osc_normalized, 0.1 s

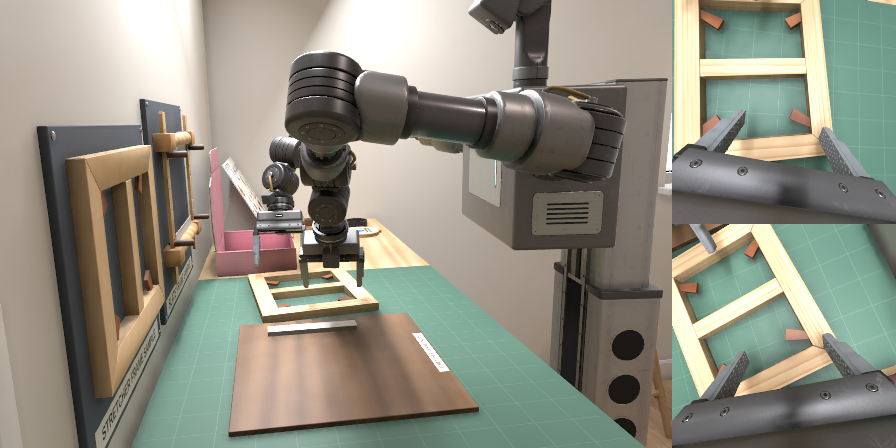R 564 -211 59, 1 47 -88, 100 -2 0, 100. L 437 -30 60, -1 -47 -88, -100 2 0, 100. Base. Camera 434 1032 388, -1 -98 -19, -100 1 -3

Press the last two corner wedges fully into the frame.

[0.067, 0.013, -0.007, 0.000, 0.005, -0.100, -0.82, -0.065, -0.016, -0.007, 0.000, -0.001, -0.101, -0.82, 0.000, 0.000, 0.000]
